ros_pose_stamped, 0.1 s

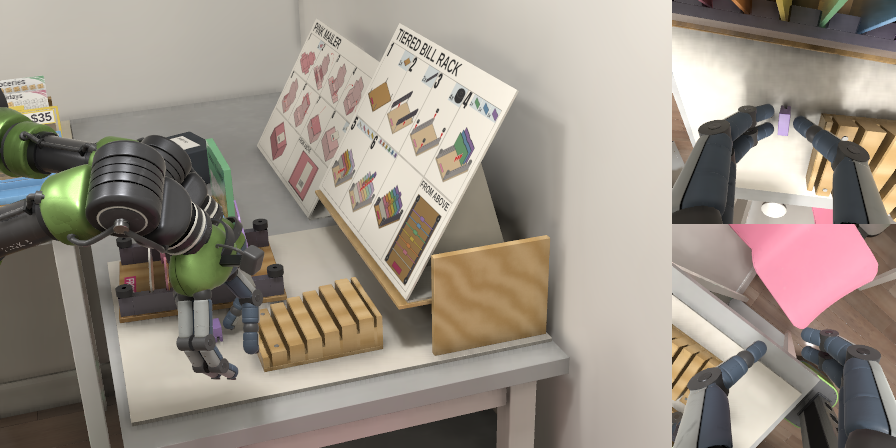R 486 -408 129, 18 -18 -97, -73 -69 0, 38, tips 0 -28 145, 12 27 146, -12 27 146. L 501 -153 31, -7 0 -100, 100 -4 -7, 21, tips 0 19 145, 12 -19 147, -12 -18 147. Base. Camera 352 -1324 691, 25 88 -41, 95 -29 -5
right_pose: {position: {x: 0.4861, y: -0.4080, z: 0.1287}, orientation: {x: 0.911, y: -0.392, z: 0.119, w: 0.050}}
right_gripper: {position: 0.0378}
right_thumb: {thumb_x: 0.0000, thumb_y: -0.0281, thumb_z: 0.1449}
right_index: {index_x: 0.0115, index_y: 0.0270, index_z: 0.1462}
right_middle: {middle_x: -0.0115, middle_y: 0.0267, middle_z: 0.1463}
left_pose: {position: {x: 0.5010, y: -0.1535, z: 0.0314}, orientation: {x: -0.719, y: -0.694, z: 0.024, w: 0.023}}
left_gripper: {position: 0.0206}
left_thumb: {thumb_x: 0.0000, thumb_y: 0.0191, thumb_z: 0.1454}
left_index: {index_x: 0.0115, index_y: -0.0191, index_z: 0.1469}
left_middle: {middle_x: -0.0115, middle_y: -0.0182, middle_z: 0.1469}
base: {forward: 0.0000, left: 0.0000, turn_left: 0.000}

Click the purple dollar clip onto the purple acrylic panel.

right_pose: {position: {x: 0.4863, y: -0.4080, z: 0.1284}, orientation: {x: 0.911, y: -0.392, z: 0.119, w: 0.050}}
right_gripper: {position: 0.0380}
right_thumb: {thumb_x: 0.0000, thumb_y: -0.0274, thumb_z: 0.1449}
right_index: {index_x: 0.0115, index_y: 0.0270, index_z: 0.1461}
right_middle: {middle_x: -0.0115, middle_y: 0.0259, middle_z: 0.1462}
left_pose: {position: {x: 0.5011, y: -0.1535, z: 0.0314}, orientation: {x: -0.719, y: -0.694, z: 0.025, w: 0.022}}
left_gripper: {position: 0.0148}
left_thumb: {thumb_x: 0.0000, thumb_y: 0.0141, thumb_z: 0.1453}
left_index: {index_x: 0.0115, index_y: -0.0131, index_z: 0.1469}
left_middle: {middle_x: -0.0115, middle_y: -0.0122, middle_z: 0.1470}
base: {forward: 0.0001, left: 0.0000, turn_left: 0.000}
